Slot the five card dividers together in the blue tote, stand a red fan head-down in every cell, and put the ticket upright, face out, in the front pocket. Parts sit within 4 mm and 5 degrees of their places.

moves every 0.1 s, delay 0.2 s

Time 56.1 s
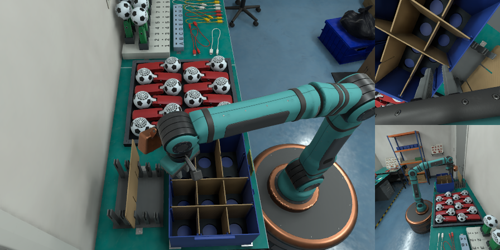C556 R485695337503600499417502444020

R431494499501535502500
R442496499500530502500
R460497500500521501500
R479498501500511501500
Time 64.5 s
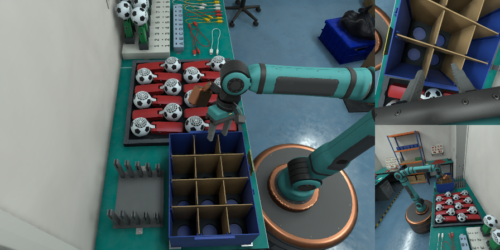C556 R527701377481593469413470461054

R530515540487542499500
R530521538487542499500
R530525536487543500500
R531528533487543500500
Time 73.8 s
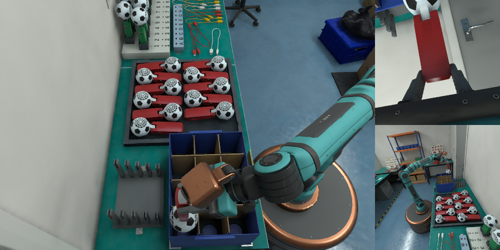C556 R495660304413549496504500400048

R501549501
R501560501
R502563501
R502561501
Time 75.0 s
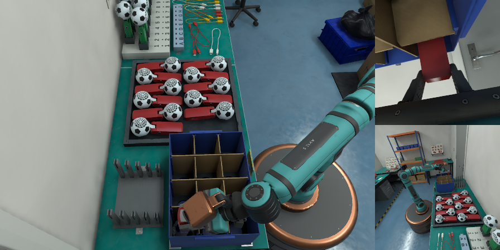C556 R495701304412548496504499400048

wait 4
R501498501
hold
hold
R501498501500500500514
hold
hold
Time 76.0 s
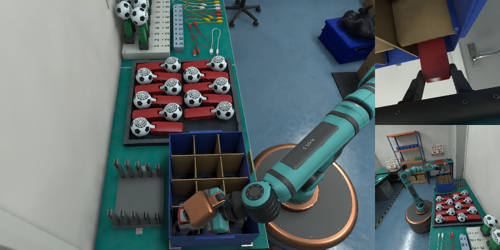C556 R495700305413548496504499400062

R512495502495502500500
R528488504485506499500
R545482518475512499500
R553480538468518498492
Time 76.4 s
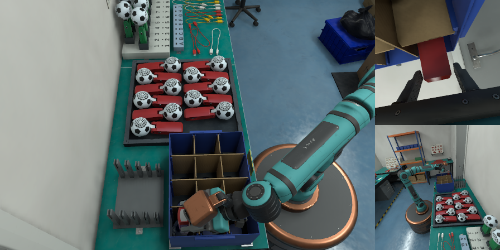C556 R498699305413548495502493400062

R550486559465523497500
R541492572463526497500
R532499579464527496500
R527503583465528496500
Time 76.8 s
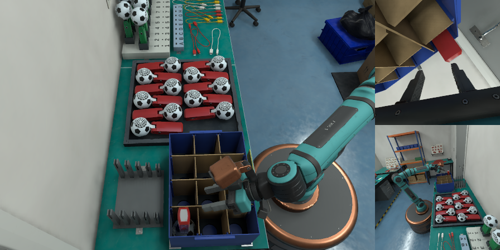C556 R516694326413549497474449418054

R525504582466527496500
R524504578468527496500
R522504572470525497500
R520505566473523497500
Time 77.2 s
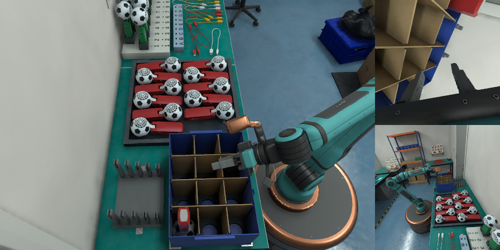C556 R525695354416554503450424458054

R518505561475522497500
R518506557477521497500
R517507554479520497500
R517508553480520497500
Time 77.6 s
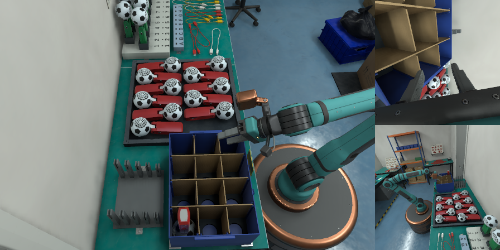C556 R530697373419558506442419493054

R516510552480520497500
R516513551480520497500
R517516550481520497500
R517518549481520496500
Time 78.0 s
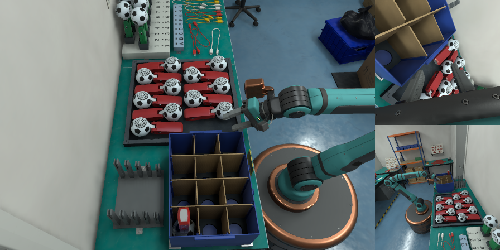C556 R536701391423563509441424528054

R516521549481521496500
R516523549480521496500
R516525549480521496500
R516526548480520496500
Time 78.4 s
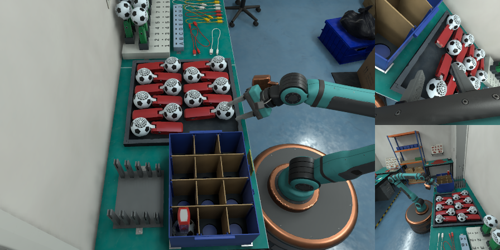C556 R543709410429569511451439562054

R516526548479520495500
R516526548479520495500
R516525550478520496500
R517526551477520496500
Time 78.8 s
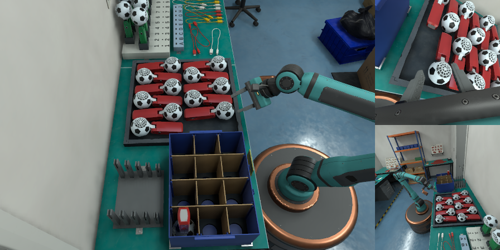C556 R548718426435575508466461586054

R517525551476520496500
R517525550476519496500
R516523548478518496500
R512517535484513497500
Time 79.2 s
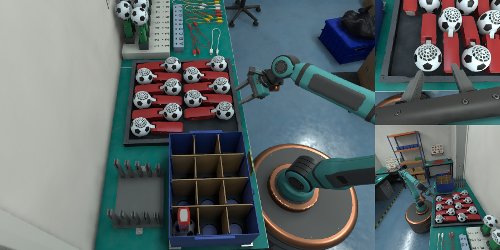C556 R553726441439579502485486598054

R507509519
hold
hold
hold
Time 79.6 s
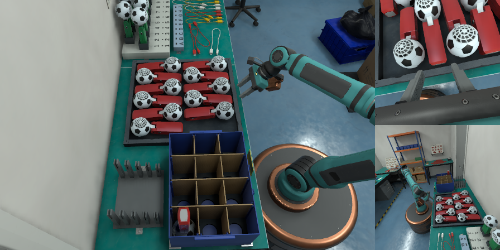C556 R556730450441580497496500600054

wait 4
R501500500
hold
hold
hold
R494508499
R487518499
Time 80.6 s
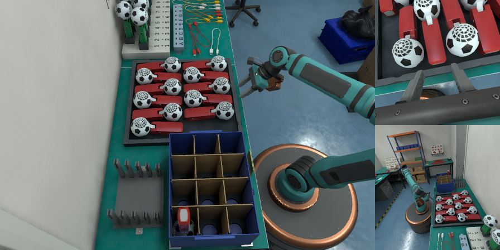C556 R556731450441581497496500600054

R478532499
R474539499
R476538499
R481529499
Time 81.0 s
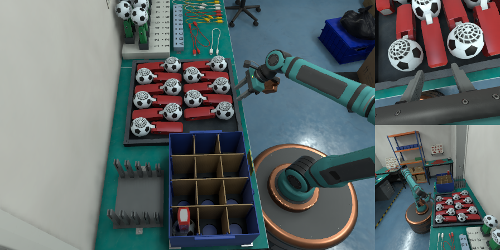C556 R551738449441581497496500600054

R490516499
R496506499
hold
R500499500
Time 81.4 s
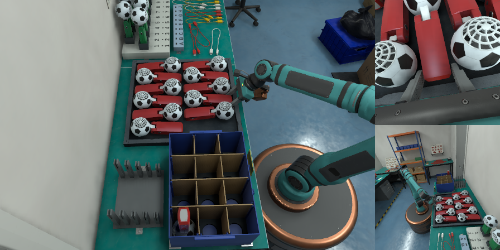C556 R545748449441581497496500600054

R501499500500500500460
R501499500500500500460
R501499500500500500490
R501499500500500500490
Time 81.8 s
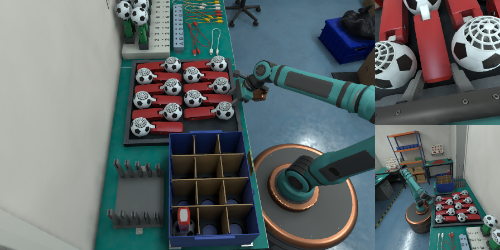C556 R544748449441581497496500600048

R501499500500500500490
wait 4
R507478501504500509500
R512456501509500517500
R518432500517499521500
R519424495524498518500
R514422484530496514500
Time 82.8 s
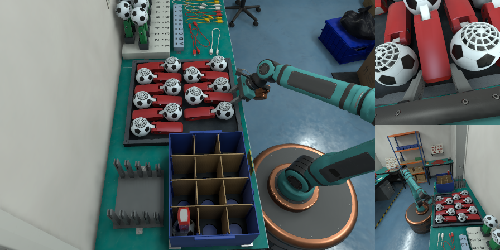C556 R548736449429571504496491599048

R508425471534493510500
R501434462534491507500
R497444458532490505500
R494452458530489504500
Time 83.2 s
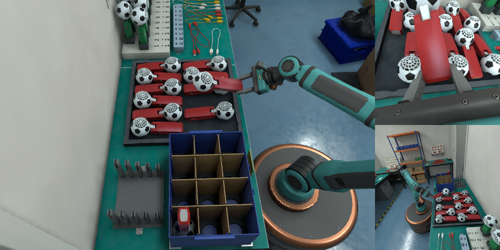C556 R551713443421557521493458590048

R493458458528488503500
R492462458527487501500
R490465457525486501500
R488466455525484501500
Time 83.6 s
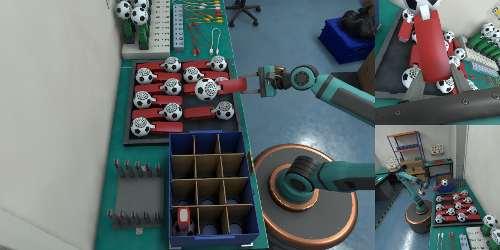C556 R549695426415544529483425563048

R487467453524483501500
R486469451524482500500
R486472450523482499500
R485474448523481499500
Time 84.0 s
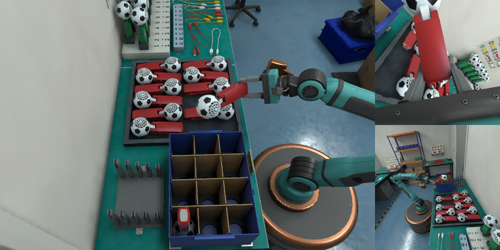C556 R546684412410536525475411537048

R484476448523481499500
R484478447523481498500
R483480447523482498500
R483482447523483497500
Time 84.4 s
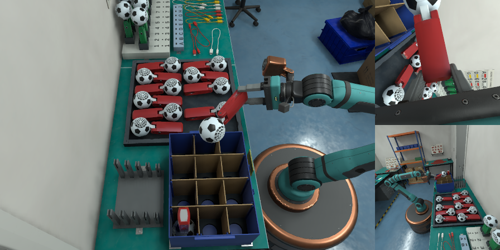C556 R541675395406531515469405503048

R483484446523483498500
R484485445524483497500
R483486442526483497500
R482486439528484496500
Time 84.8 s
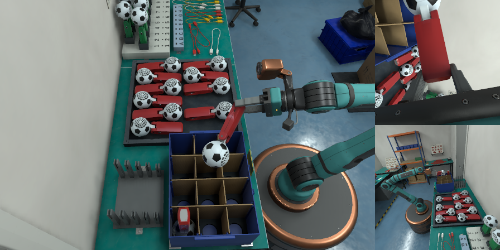C556 R536668376405531505469410469048

R480487435530483496500
R479488429533482496500
R478489424536481495500
R478490421537481495500
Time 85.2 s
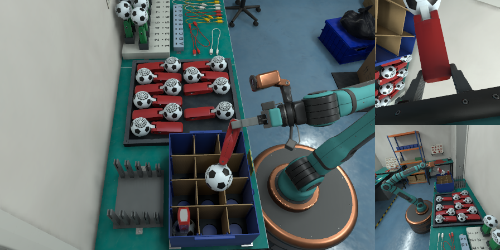C556 R530662352407536497476433429048

R477492421536482494500
R478494423534483495500
R480497428531485495500
R483501437526488496500
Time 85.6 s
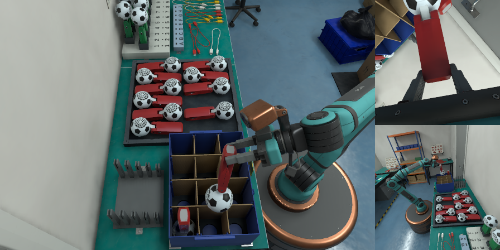C556 R523659328410542495490468406048

R487503452520491497500
R493502472511494498500
R498500489
hold
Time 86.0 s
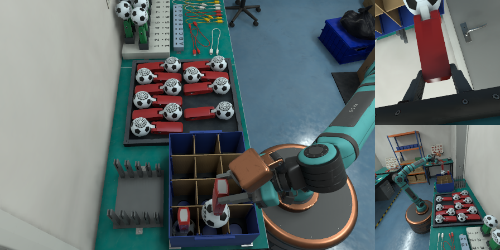C556 R517660306412548497503499400048

hold
hold
R501509501
R501520501501501501500
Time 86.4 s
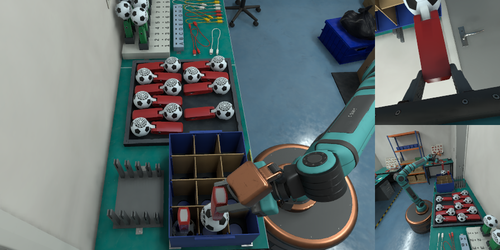C556 R517660305413548496505500400048

R501537501
R501550500
R502560500
R502563500
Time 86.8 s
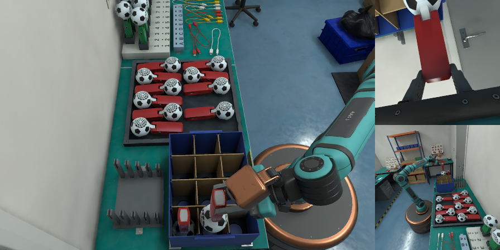C556 R517671305412547497504501400048

R502561501
R501556501
R501544501
R501530500
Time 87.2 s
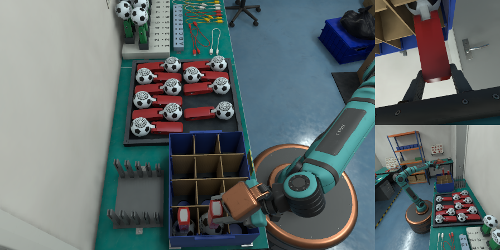C556 R517693305412547497504501400048

R502515500
hold
R501501501
hold
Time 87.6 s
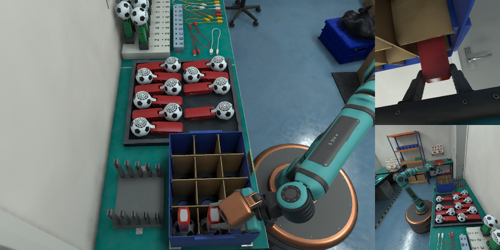C556 R517701305412547497504501400048

hold
R501499500500500500500
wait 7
R501499500500500500514
hold
hold
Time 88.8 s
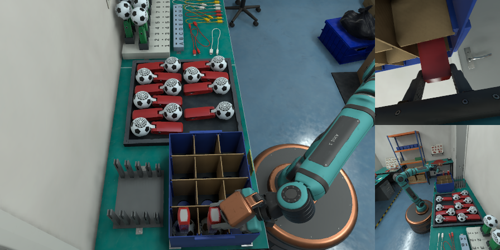C556 R517701305412547497504501400050

hold
R501494501498500500500
R498479502492498502500
R495463507485496504500
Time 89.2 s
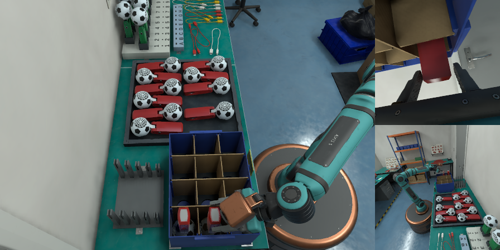C556 R517701305412547496504500400062

R492455524482496505500
R492459542483497504492
R491474558487498502500
R491489567491499500500
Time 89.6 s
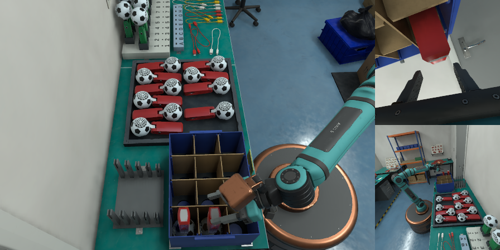C556 R514688311411542485508482402054

R491502570495500499500
R492508570497501497500
R493512569500502496500
R493514570502503494500
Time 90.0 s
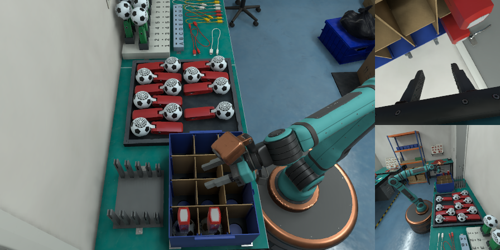C556 R510687338412542480509473404054

R493517571503503493500
R493519573505503492500
R494521574506502491500
R494525576508502489500
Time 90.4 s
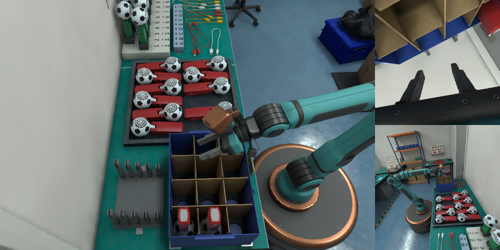C556 R507692363415550484504475403054

R494530577509501488500
R493537577510501487500
R494544573510499487500
R493554565510498486500
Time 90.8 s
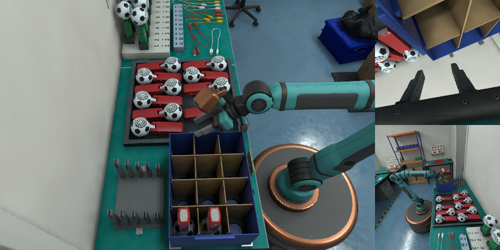C556 R505701387421560489501484401054

R494563555510497486500
R495563541510497488500
R497557528508496489500
R499537514
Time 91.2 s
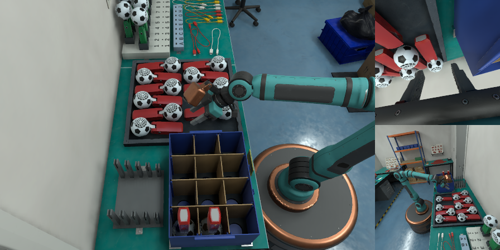C556 R502721407431572495502495400054

R500519506
R501505501501500499500
hold
hold
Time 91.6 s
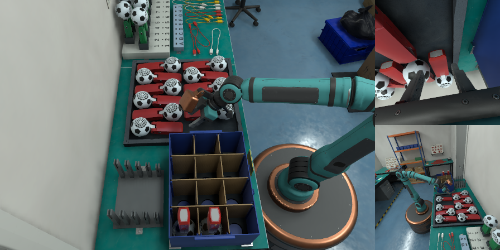C556 R501731411436577496505499400054

hold
hold
R501499499
hold
R500498499
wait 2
